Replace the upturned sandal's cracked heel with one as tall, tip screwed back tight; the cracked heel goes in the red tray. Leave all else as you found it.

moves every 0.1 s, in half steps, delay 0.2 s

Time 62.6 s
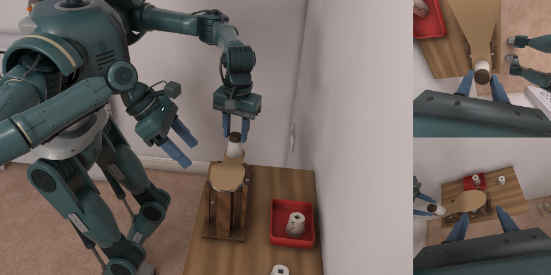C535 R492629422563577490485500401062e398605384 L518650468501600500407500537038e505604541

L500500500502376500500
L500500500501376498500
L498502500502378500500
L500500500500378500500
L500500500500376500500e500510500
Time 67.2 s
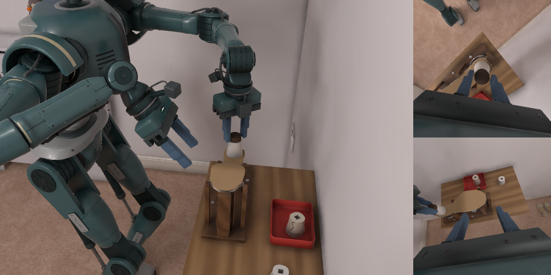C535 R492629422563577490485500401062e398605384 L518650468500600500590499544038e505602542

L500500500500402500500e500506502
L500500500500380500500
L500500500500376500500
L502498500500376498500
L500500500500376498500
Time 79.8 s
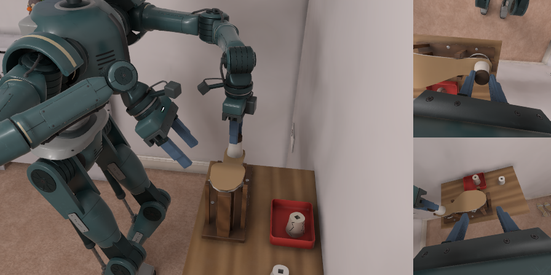C535 R492629422563577490485500401062e398605384 L518651468500600500530500595031e505603542

L500500500
L502496501500500500529
L500474502
L499450506497496497500
L493434524485482489500
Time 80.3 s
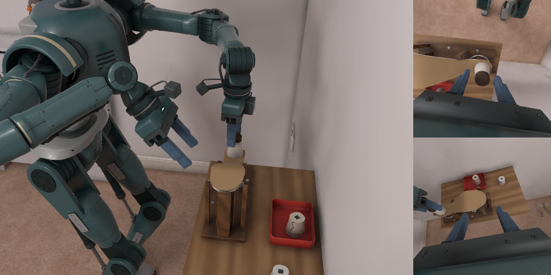C535 R492629422563577490485500401062e398605384 L518650468500600500528500596059e505603542

L487432548473466482500e533482595
L481436566464456478500e533490622
L478440573458452477500e524492626
L481452560463460482500e512494604
Re496494501 L485466543471472488500e504502567
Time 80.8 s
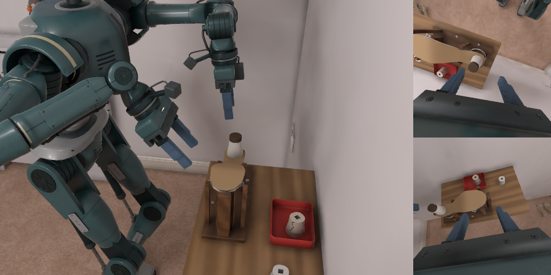C535 R492629422563577490485500401062e398605384 L514634478516597482505518598075e509598558

L493482522485484495500e502504534
Le500502510
hold
hold
L500498500
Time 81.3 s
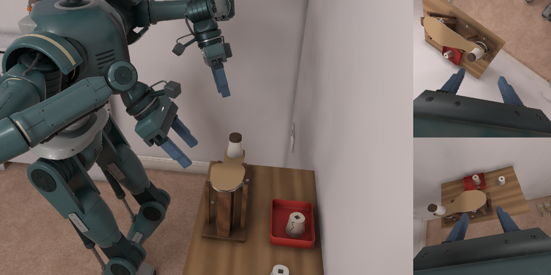C535 R492629422563577490485500401062e398604384 L511628486528591469490535593075e511598575

hold
hold
hold
hold
hold
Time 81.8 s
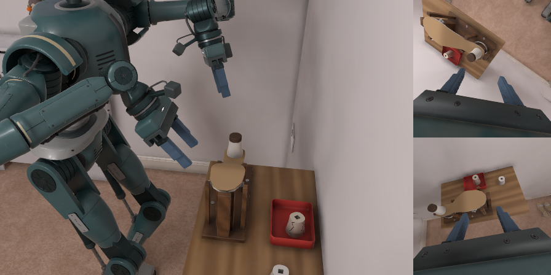C535 R492629422563577490485500401062e398605384 L511628486528591469490535593075e511598574

hold
hold
hold
hold
hold
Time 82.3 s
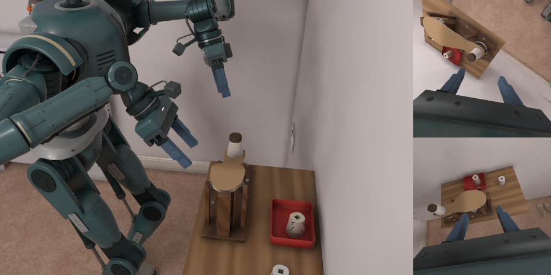C535 R492629422563577490485500401062e398605384 L511628486528591469490535593075e511598574

done
